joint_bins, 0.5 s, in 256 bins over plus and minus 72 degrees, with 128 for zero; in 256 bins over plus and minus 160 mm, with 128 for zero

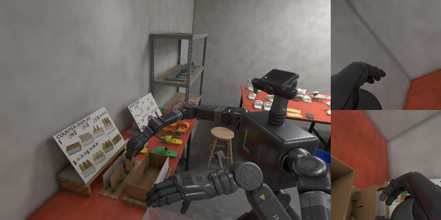R joints 76 53 -76 91 60 -44 -1, 620 -261 205, 36 -17 -92, 75 64 17, 26, tips 15 26 125, 24 67 125, 6 67 126, -10 40 66, -21 39 60. L joints 62 53 -29 121 41 -76 39, 533 255 425, 57 -6 -82, -82 9 -57, 96, tips 15 12 123, 21 -106 124, 4 -106 125, -13 -107 122, -28 -104 102. Torso joints 317. Base. Camera 619 619 867, -19 -90 -40, -98 20 2

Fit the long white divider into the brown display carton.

131 115 131 99 137 112 146 69 128 128 128 128 128 128 128 128 128 128 128 128 128 128 128 128 128 128 128 128 128 128 255 128 128 128 128 128 128 128 128 128 128 128 128 128 128 128 128 128 128 128
